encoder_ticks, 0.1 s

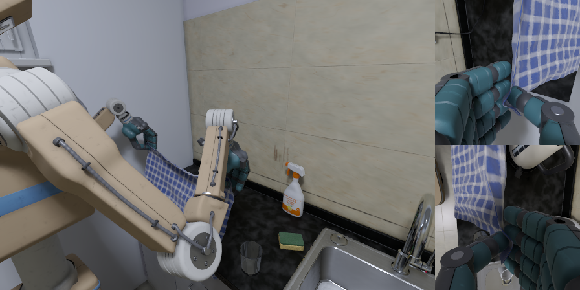R joints 17 30 119 39 -108 30, 507 -286 1131, 36 14 -92, 93 -13 34, 0, tips 0 -11 179, 43 6 183, 14 6 183, -14 6 183, -43 6 183. L joints 23 24 110 24 -100 8, 593 289 1139, 50 -5 -86, -86 12 -50, 0, tips 0 12 180, 43 -6 184, 14 -6 184, -14 -6 184, -43 -6 184. Torso joints 724. Camera -59 -652 1515, 76 55 -34, 58 -81 -3
2242,2395,3406,2494,824,2390,0,0,-11,179,43,6,183,14,6,183,-14,6,183,-43,6,183,2309,2315,3303,2323,912,2137,0,0,12,180,43,-6,184,14,-6,184,-14,-6,184,-43,-6,184,724

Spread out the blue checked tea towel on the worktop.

2241,2453,3443,2577,826,2447,0,0,13,166,43,-6,178,14,-6,178,-14,-6,178,-43,-6,178,2296,2345,3367,2351,891,2169,0,0,-15,165,43,7,178,14,7,178,-14,7,178,-43,7,178,724
